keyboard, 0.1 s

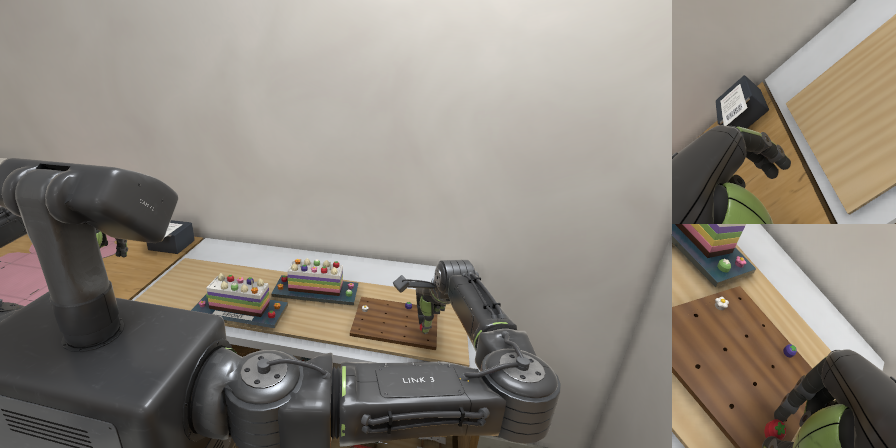R 213 617 784, -1 100 0, -6 0 100, 6, tips 15 31 125, 15 61 126, 7 44 70, -10 40 63, -22 39 57. L -578 524 915, 0 100 0, -26 0 -97, 69, tips 15 -5 124, 23 -89 125, 6 -88 125, -10 -40 66, -22 -39 60. Base. Camera 1536, 0 42 91, 100 -1 0

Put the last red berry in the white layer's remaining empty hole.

R> a21 r4 w4 x6
